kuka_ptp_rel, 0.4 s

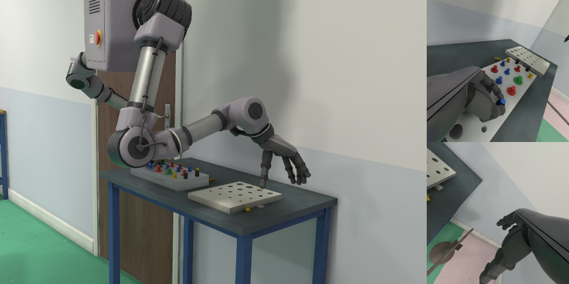R joints -25 12 134 0 -72 0, 335 -328 158, 1 -19 -98, 100 8 -1, 96, tips 15 -12 123, 26 105 124, 5 106 125, -16 106 122, -40 102 103. L joints -27 55 83 119 -59 -36, 232 418 50, -33 -68 -66, -94 29 17, 3, tips 13 -32 124, 21 -57 125, 5 -44 64, -12 -42 58, -28 -40 53. Torso joints 614. Base. Camera -417 -1373 500, 45 87 -18, 89 -46 3

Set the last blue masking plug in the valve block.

R: PTP_REL {A1 -0.03, A2 0.11, A3 0.01, A4 0.04, A5 0.01, A6 0.08}
L: PTP_REL {A1 -0.82, A2 3.98, A3 6.41, A4 -3.97, A5 -1.54, A6 -1.86}
L: GRIP(13.7)
L: SET_thumb({thumb_x 1.4, thumb_y 4.2, thumb_z 0.0})
L: SET_index({index_x 1.1, index_y -6.8, index_z -0.1})
L: SET_middle({middle_x 0.0, middle_y 0.5, middle_z 7.4})
L: SET_ring({ring_x 0.1, ring_y 1.6, ring_z 7.1})
L: SET_little({little_x 0.2, little_y 1.7, little_z 5.1})
